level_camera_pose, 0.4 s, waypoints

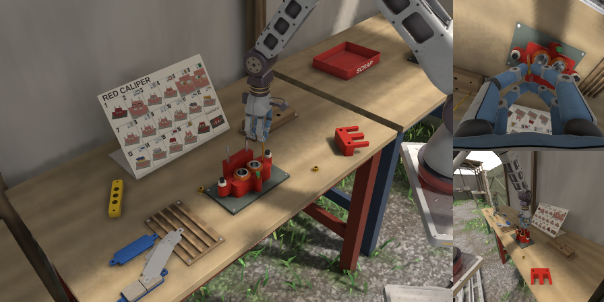R 62 767 1074, -2 100 0, -44 -1 -90, 1, tips 18 -7 146, 18 10 146, -18 6 146, -18 -5 146. Base. Camera 1752, -3 61 79, 100 5 0
R516692518498600500456499410001t500500500i500500500m500500500r500500500 B500500500

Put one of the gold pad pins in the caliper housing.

R516695519498600500456499410000t500507497i500487494m500491496r500510495
